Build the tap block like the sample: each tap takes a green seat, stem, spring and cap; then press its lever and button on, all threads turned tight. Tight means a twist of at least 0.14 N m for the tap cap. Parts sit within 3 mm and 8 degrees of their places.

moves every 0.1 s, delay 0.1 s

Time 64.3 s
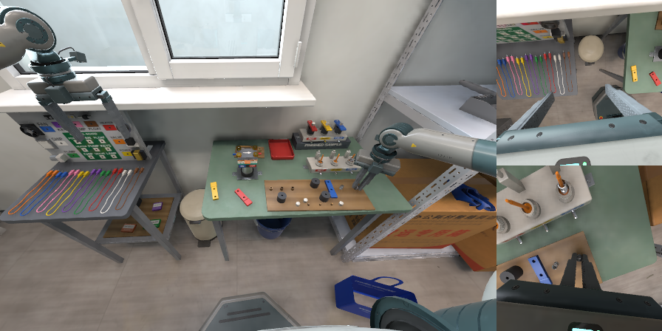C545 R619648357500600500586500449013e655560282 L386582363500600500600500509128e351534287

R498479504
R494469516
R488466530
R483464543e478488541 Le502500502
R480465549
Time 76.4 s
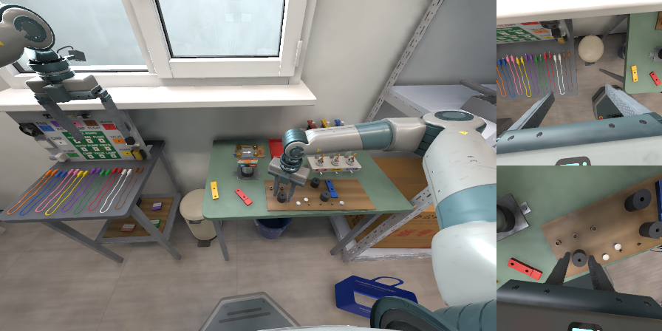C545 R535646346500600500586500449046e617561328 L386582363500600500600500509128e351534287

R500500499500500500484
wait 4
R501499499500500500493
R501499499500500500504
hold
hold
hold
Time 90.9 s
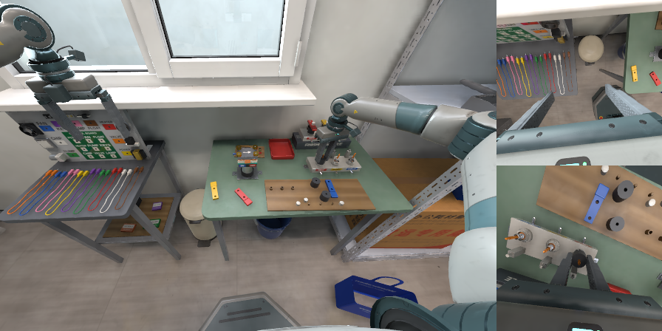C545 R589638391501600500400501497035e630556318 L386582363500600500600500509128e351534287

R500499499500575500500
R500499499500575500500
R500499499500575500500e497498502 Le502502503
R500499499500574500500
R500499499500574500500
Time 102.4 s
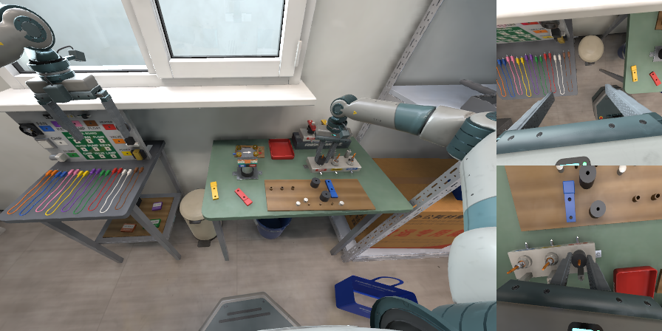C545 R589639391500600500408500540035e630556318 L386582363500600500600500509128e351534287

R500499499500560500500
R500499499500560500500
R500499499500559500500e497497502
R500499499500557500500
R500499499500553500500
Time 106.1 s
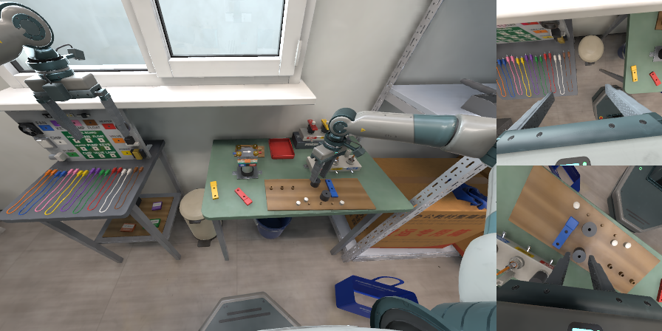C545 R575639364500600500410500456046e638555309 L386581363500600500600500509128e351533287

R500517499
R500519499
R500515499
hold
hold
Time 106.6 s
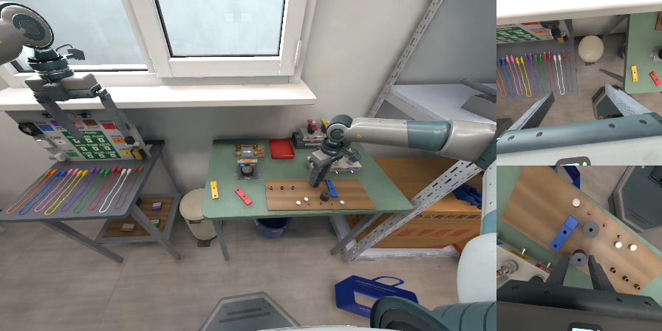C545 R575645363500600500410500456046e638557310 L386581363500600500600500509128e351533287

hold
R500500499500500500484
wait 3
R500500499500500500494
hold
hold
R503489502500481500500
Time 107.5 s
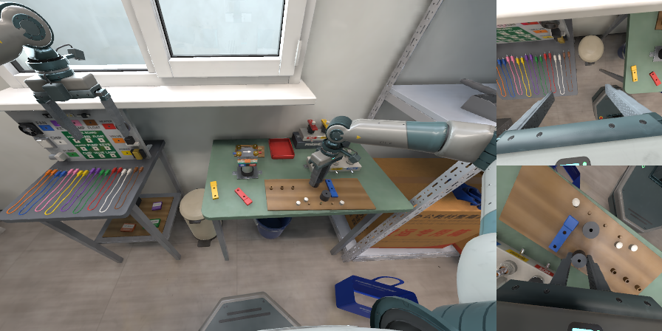C545 R575646364500600500410500456035e638558310 L386581363500600500600500509128e351533287

R506479505500462500500e501490499
R512473511501447500500e502487498
R518473516500441500500e502487498 Le501501503
R523476520500439500500e501491499
R526478523500438500500e501491498
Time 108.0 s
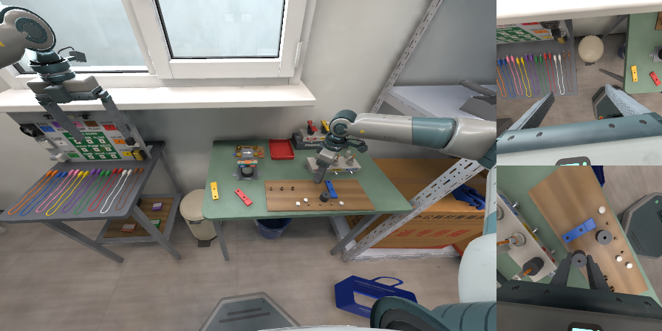C545 R578640366500600500441500419035e639556309 L386582363500600500600500509128e351534287

R527478524500437500500
R527479524501437500500
R528477525501437500500
R529477525501438500500
R530478526500439499500
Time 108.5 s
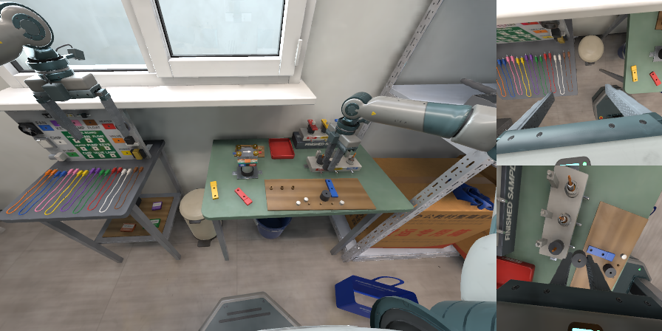C545 R590629377499600500533500406035e639551308 L386581363500600500600500509128e351534287

R529480526500438499500e493493507
R528481526500438499500e492494508
R527484524501437500500e492496509
R526489522501438500500e492499509
R521498517501443499500e493501507
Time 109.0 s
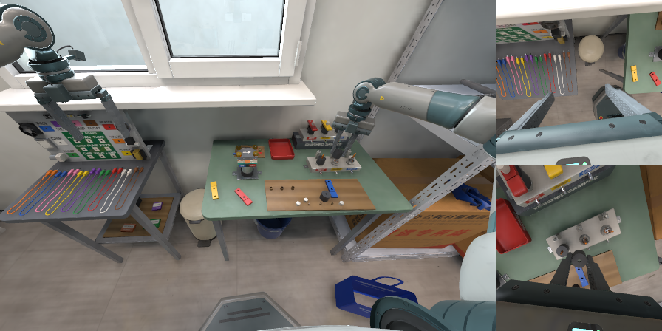C545 R602623387499600499593500464035e637550310 L386582363500600500600500509128e351534287

R514506512501452499500
R508507506501468499500
R503504502
R501501500500493500500
hold
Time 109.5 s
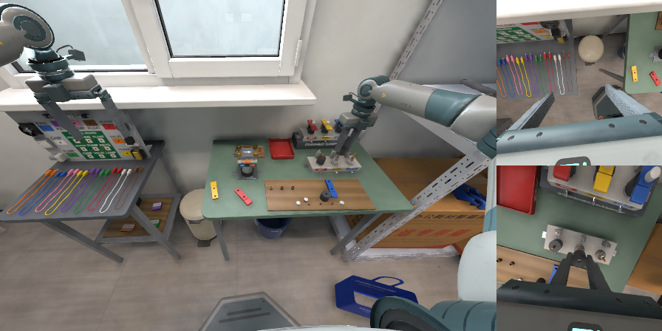C545 R607624391500600500599500515035e636550311 L386581363500600500600500509128e351534287

hold
hold
hold
R500508499
R500517499
R500524499
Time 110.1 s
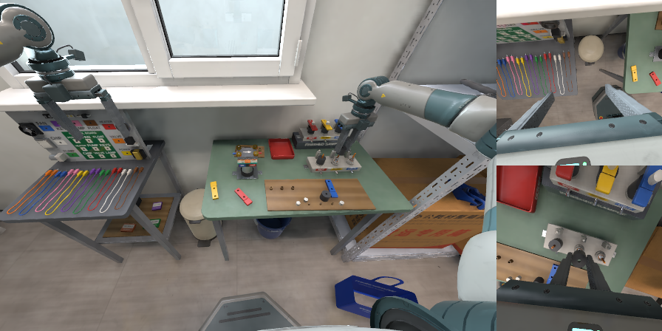C545 R607625392500600500599500517035e636552311 L386581363500600500600500509128e351534287

R500524499
R500518499
R500510499
R500504499
R500502498
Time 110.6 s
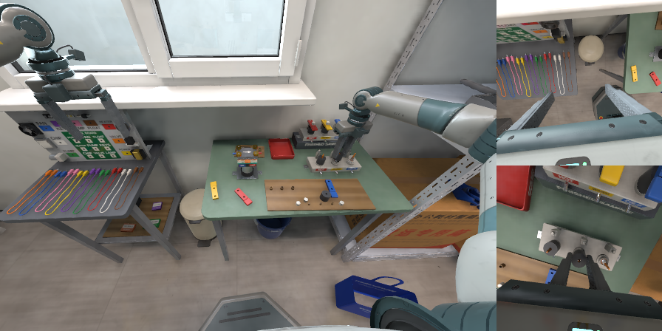C545 R607633392500600500599500517035e636554312 L386581363500600500600500509128e351534287

R500502499
R500503499
hold
hold
hold
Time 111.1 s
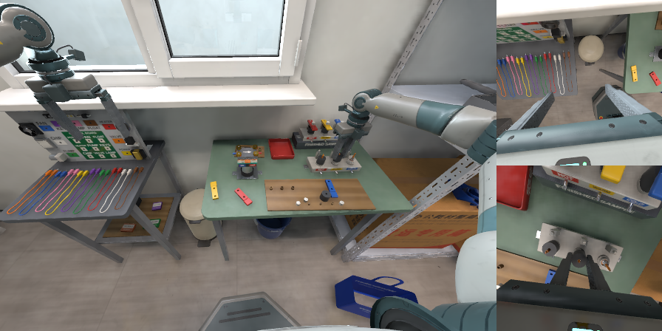C545 R607634392500600500599500517035e636555312 L386581363500600500600500509128e351534287

hold
R500500499
R500502499
R500504499
R499504499
R499504499
R500504499500504500500
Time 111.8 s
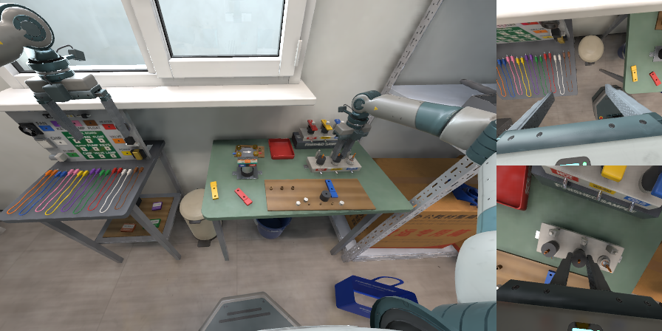C545 R607636392500600500599500517035e636556312 L386581363500600500600500509128e351534287

R500503499500523500500
R500501499500545500500
R500500499500562500500e497499502
R500500499500570500500
R500500499500572500500
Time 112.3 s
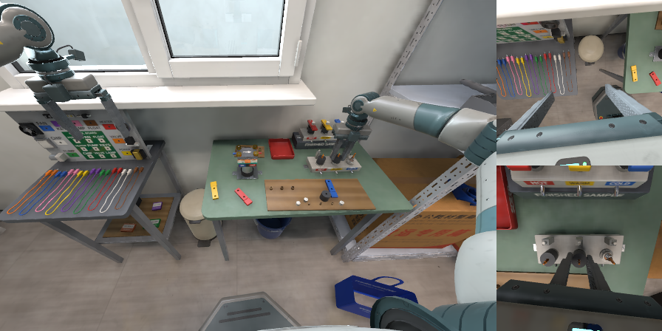C545 R607637392500600500595500469035e635556312 L386582363500600500600500509128e351534287

R500500499500573500500
R500500499500574500500e498498502 Le501501501
R500500499500574500500
R500500499500574500500
R500500499500574500500
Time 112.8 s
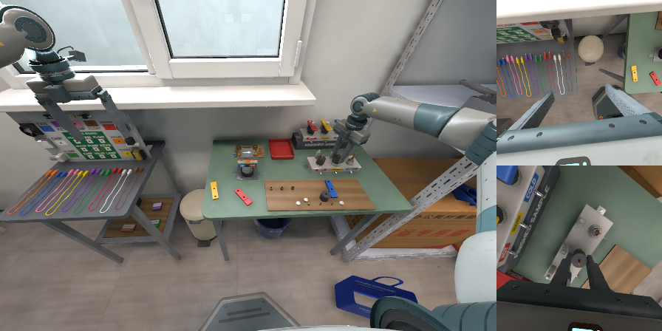C545 R607637392500600500532500405035e636556312 L386582363500600500600500509128e351534287

R500500499500574500500
R500500499500574500500e497499503
R500500499500574500500
R500500499500574500500
R500500499500573500500
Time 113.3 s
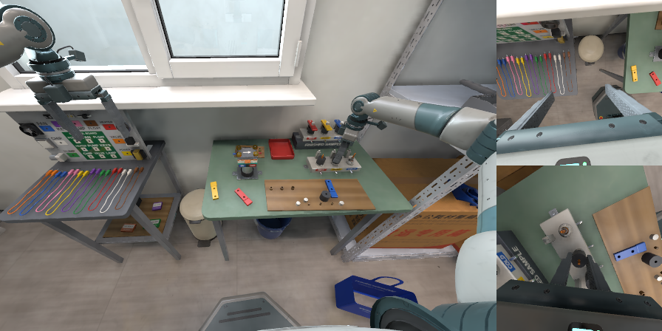C545 R607637392500600500435500424035e636555312 L386582363500600500600500509128e351534287

R500500499500573500500e497498503
R500500499500574500500
R500500499500574500500
R500500499500574500500
R500500499500574500500e496498504
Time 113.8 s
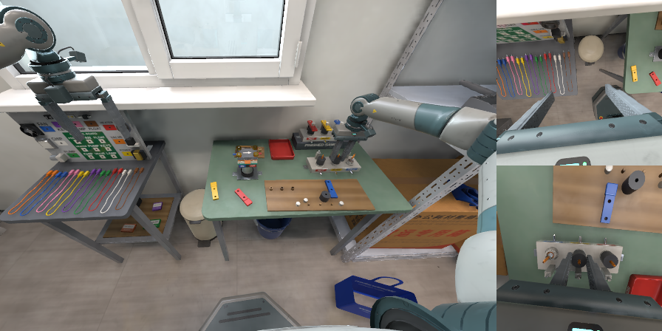C545 R607638391500600500402500517035e636555312 L386582363500600500600500509128e351534287

R500500499500574500500
R500500499500574500500
R500500499500574500500
R500500499500574500500
R500500499500573500500e497497502
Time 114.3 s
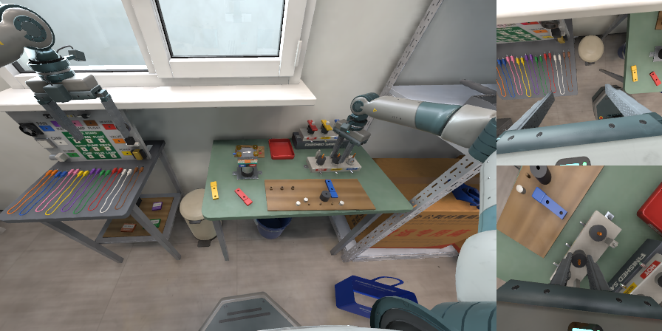C545 R607637391500600500475500597035e635554312 L386582363500600500600500509128e351534287

R500500499500573500500
R500500499500574500500
R500500499500570500500
R500500499500551500500
hold
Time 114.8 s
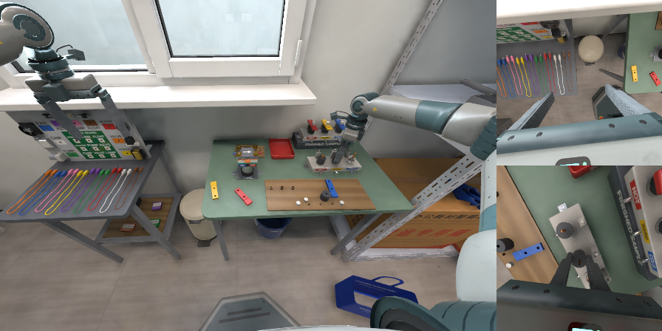C545 R607637392500600500562500579035e635552313 L386581363500600500600500509128e351534287

hold
R500500499500504500500
hold
hold
hold
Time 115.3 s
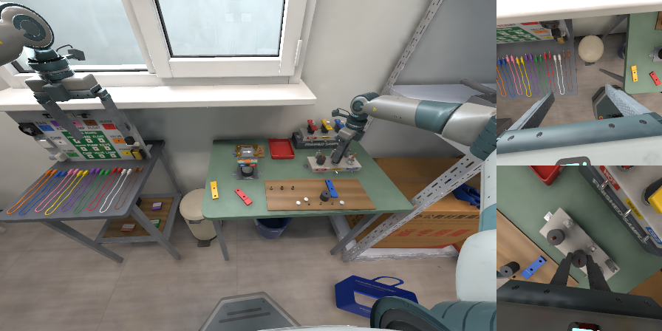C545 R607637392500600500580500560035e635552313 L386581363500600500600500509128e351534287

R500500499500499500510
R500500499500499500506
hold
hold
R500498499500487500500
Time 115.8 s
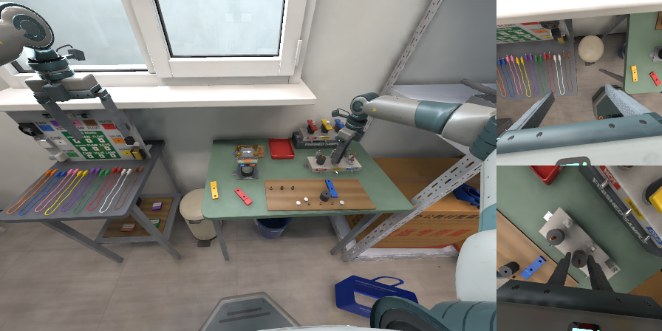C545 R607638391500600500579500561041e635552313 L386581363500600500600500509128e351534287

R500498499500465500500
R500498499500445500500e498501502
R500498499500432500500
R500498499500428500500
R500499499500426501500
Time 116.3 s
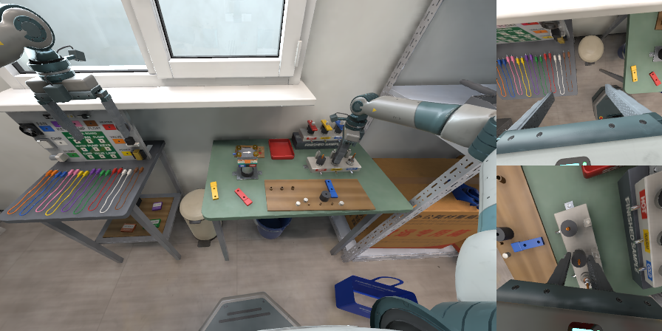C545 R607638392500600500522500598041e635554313 L386582363500600500600500509128e351534287

R500499499500426501500e498503502
R500499499500425500500
R500499499501425500500
R500498499501425500500
R500499499500426500500e498500501
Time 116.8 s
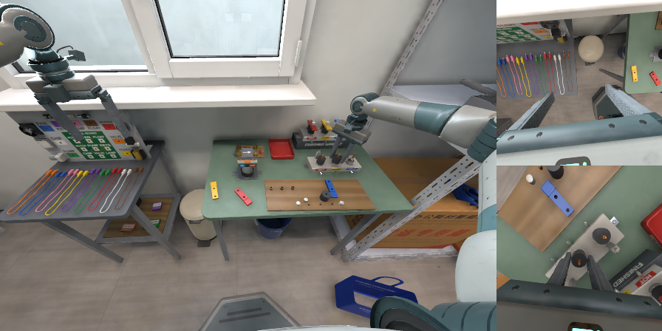C545 R607638392500600500434500575041e635554312 L386582363500600500600500509128e351534287

R500499499500426500500
R500499499500426500500
R500499499500425500500
R500499499500425500500
R500499498500425500500
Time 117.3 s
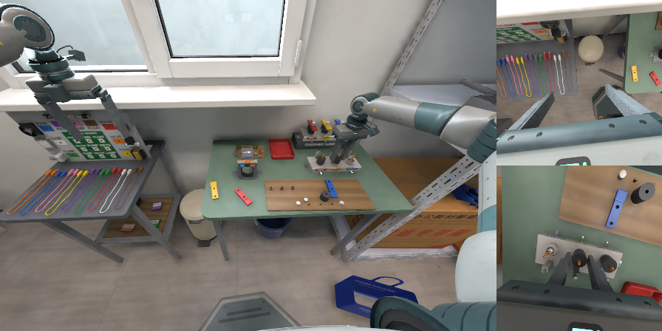C545 R607637392500600500402500480041e635555312 L386582363500600500600500509128e351534287

R500499499500426500500e498500501
R500499499500426500500
R499499499500426500500
R499499499500425500500
R500499499500425500500
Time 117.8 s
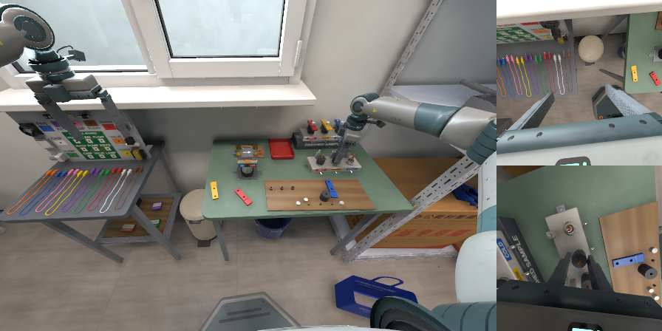C545 R607638391500600500468500405041e636555312 L386582363500600500600500509128e351534287

R500499499500426500500
R500499499500426500500e497501502
R500499499500426500500
R500498499500425500500
R500498499500425500500
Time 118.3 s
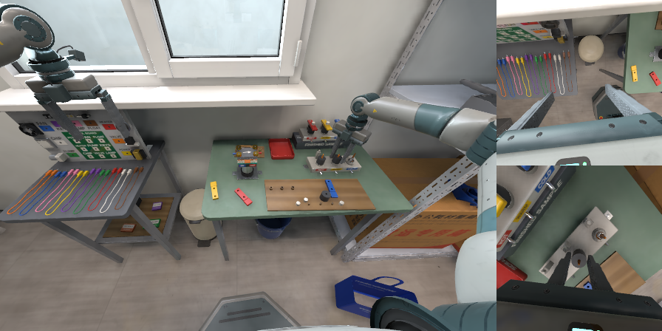C545 R607638391500600500566500425041e636556312 L386582363500600500600500509128e351534287

R500499499500425500500e497501502
R500499499500426500500
R500499499500438500500
R500499499500460500500
R500499499500481499489
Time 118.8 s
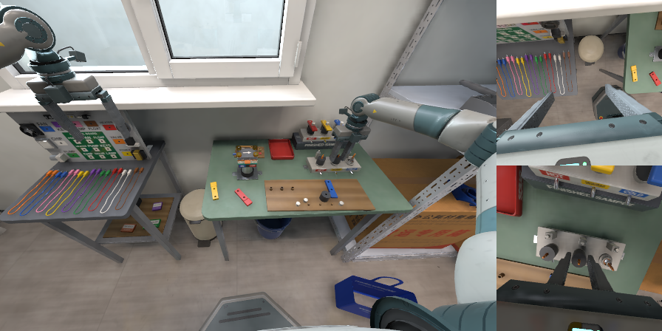C545 R607638391500600500599500513041e636557312 L386582363500600500600500509128e351534287

hold
hold
R500499499500500500500
R500499499500513500494
R500499499500535500500
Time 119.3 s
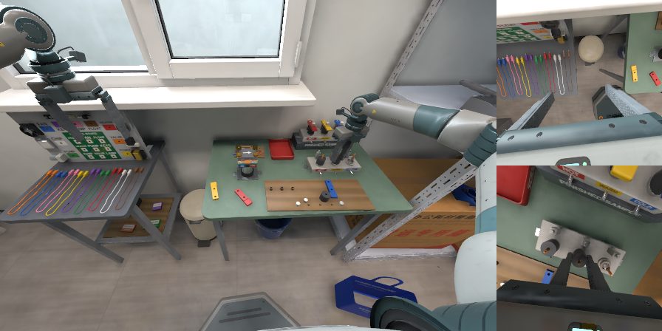C545 R607638391500600500597500523035e636557312 L386582363500600500600500509128e351534287

R500499499500555500500e498499503
R500499499500568500500
R500499499500572500500
R500499499500574500500
R500499499500574500500e497498503 Le502502503
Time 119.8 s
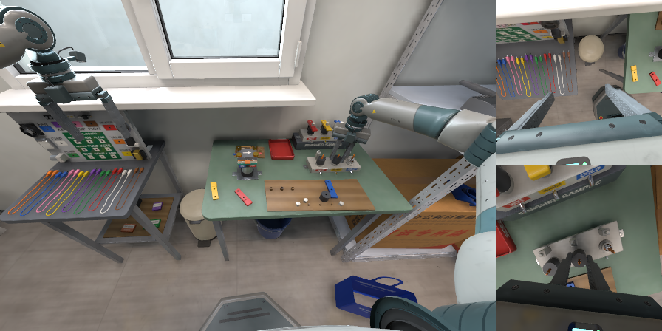C545 R607638391500600500584500446035e636557312 L386582363500600500600500509128e351534287

R500499499500575500500
R500499499500575500500
R500499499500575500500
R500499499500574500500
R500499499500574500500e496498504
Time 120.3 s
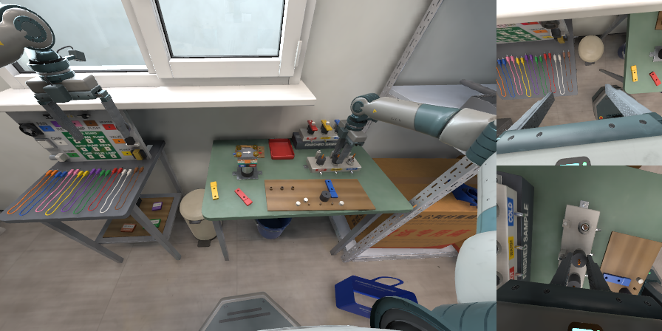C545 R607638391500600500485500401035e636556312 L386582363500600500600500509128e351534287

R500499499500574500500
R500499499500575500500
R500499499500575500500
R500499499500575500500e496499504
R500499499500575500500
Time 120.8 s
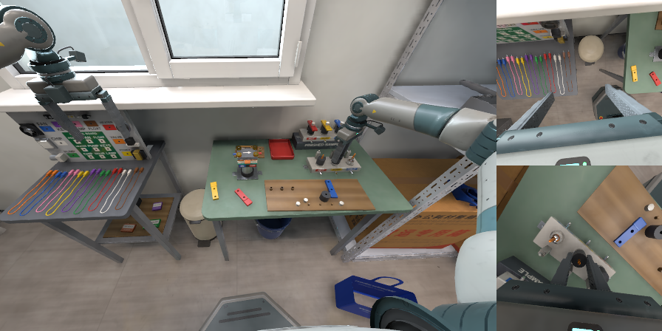C545 R607638391500600500411500454035e636556312 L386582363500600500600500509128e351534287

R500499499500575500500
R500499499500574500500
R500499499500574500500e497497502
R500499499500574500500
R500499499500575500500
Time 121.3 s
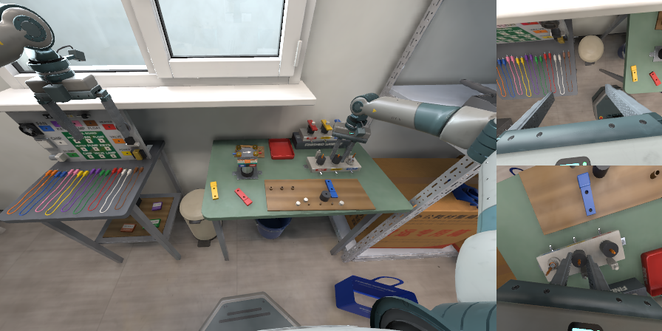C545 R607638392500600500416500553035e635555312 L386581363500600500600500509128e351534287

R500499499500575500500
R500499499500575500500
R500499499500575500500e497499503
R500499499500574500500
R500499499500574500500
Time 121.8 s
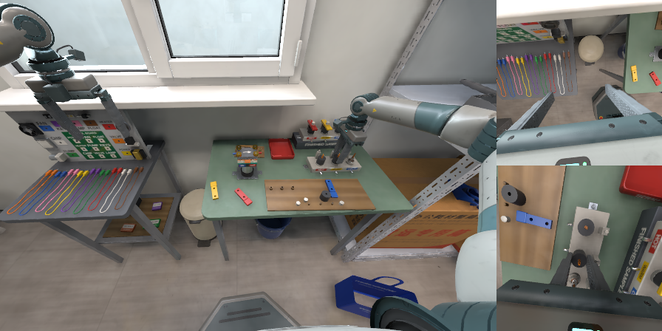C545 R607638391500600500504500600035e635554312 L386582363500600500600500509128e351534287

R500499499500574500500e497496502
R500499499500562500500
R500499499500540500500
hold
hold
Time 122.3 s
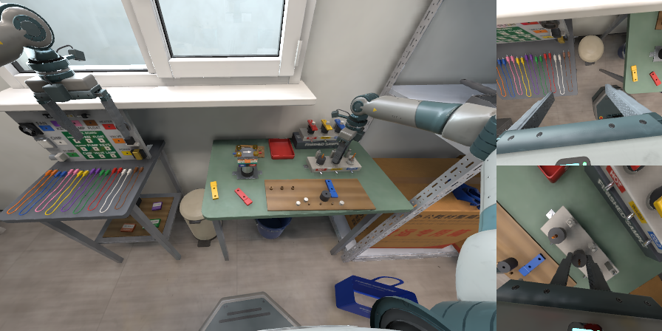C545 R607638391500600500577500564035e635552313 L386581363500600500600500509128e351534287

hold
hold
R500499499500501500510
R500499499500500500506
hold
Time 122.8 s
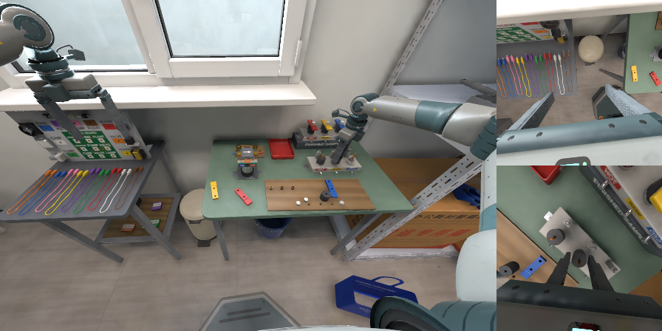C545 R607638391500600500579500561042e635552313 L386581363500600500600500509128e351534287

hold
R500499499500496500500
R500499499501477500500
R500499499501455500500
R500499499500437500500
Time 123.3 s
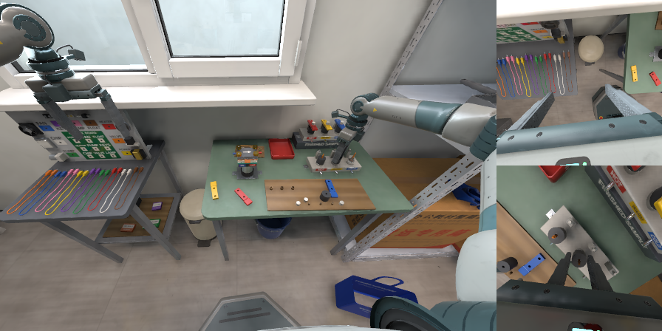C545 R607638391500600500565500576041e635553312 L386581363500600500600500509128e351534287

R500499499500429500500
R500499499500427500500e497501503
R500499499500426500500
R500499499501426500500
R499499499501426500500
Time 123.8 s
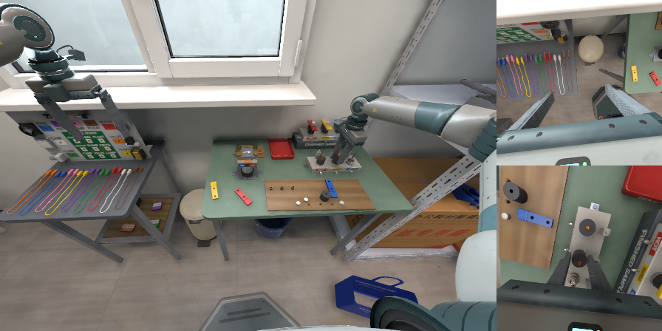C545 R607638391500600500480500598041e635553312 L386581363500600500600500509128e351534287

R500499499500426500500
R500499499500425500500
R500499499500425500500e497501503
R500499499500425500500
R500499499500426500500
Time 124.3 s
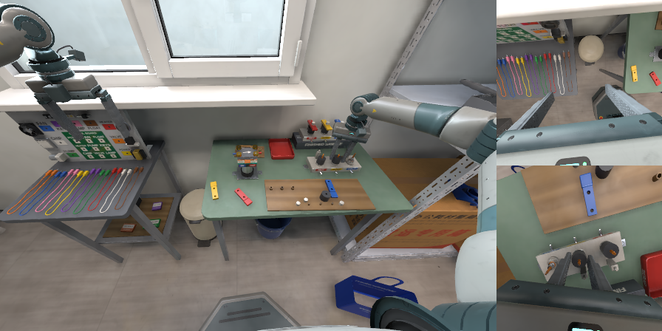C545 R607638391500600500402500522041e635555312 L386582363500600500600500509128e351534287

R500498499500426500500
R500499499500426500500
R500499499500425500500e497501503
R500499499500425500500
R499498499500425501500
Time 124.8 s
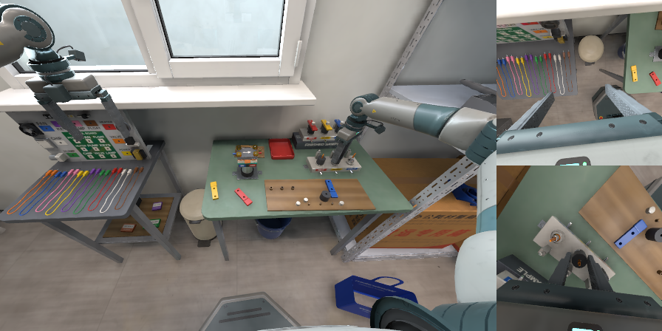C545 R607638391500600500425500434041e635556312 L386582363500600500600500509128e351534287

R500498499500426501500
R500499499500426500500
R500499499500426500500e497501502
R500499499500425500500
R500499499500425500500
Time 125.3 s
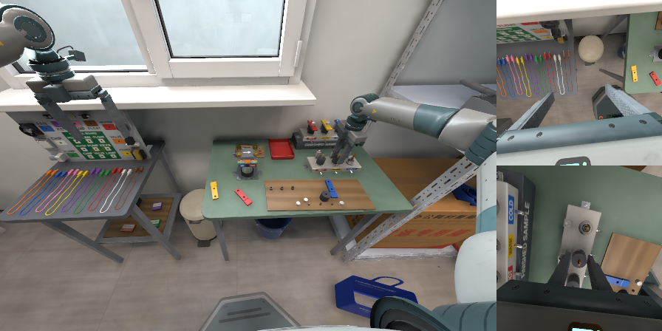C545 R607638391500600500530500404041e635556312 L386582363500600500600500509128e351534287

R500499499500425500500
R500499499500426500500
R500499499500426500500e498501503
R500499499500426500500
R500499499500429500500
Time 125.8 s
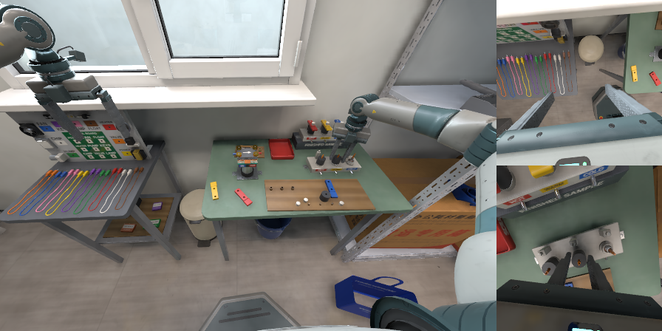C545 R607639391500600500595500468041e636557312 L386582363500600500600500509128e351534287

R500499499500449500500
R500499499500471500490
hold
hold
hold
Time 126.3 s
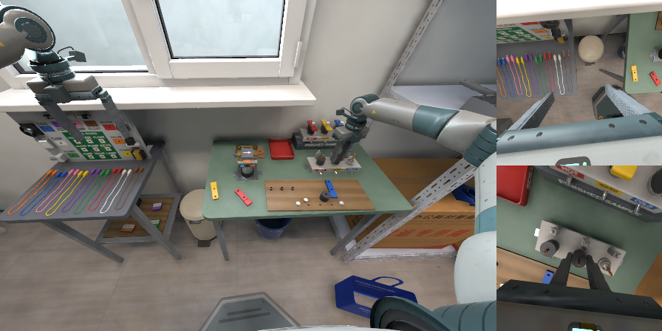C545 R607639391500600500597500523035e636558312 L386582363500600500600500509128e351534287

R500499499500504500493
R500499499500523500504
R500499499500546500500e498498503
R500499499500563500500
R500499499500571500500
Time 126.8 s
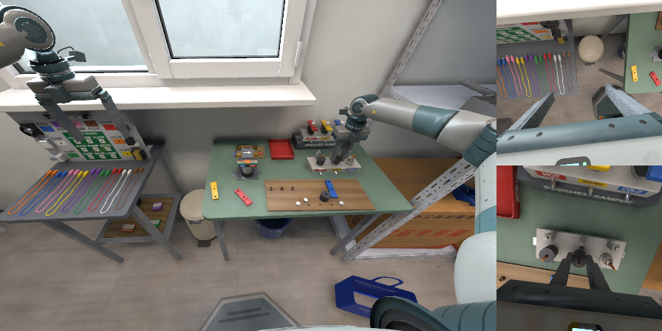C545 R607639391500600500599500484035e636557312 L386582363500600500600500509128e351534287

R500499499500573500500
R500499499500574500500
R500499499500574500500e497498503 Le502501503
R500499499500575500500
R500499499500575500500
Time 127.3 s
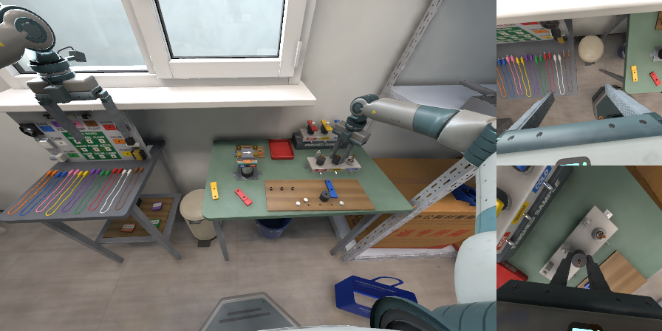C545 R607639391500600500537500407035e636556312 L386582363500600500600500509128e351534287

R500499499500575500500
R500499499500574500500
R500499499500574500500e496498503
R500499499500575500500
R500499499500575500500
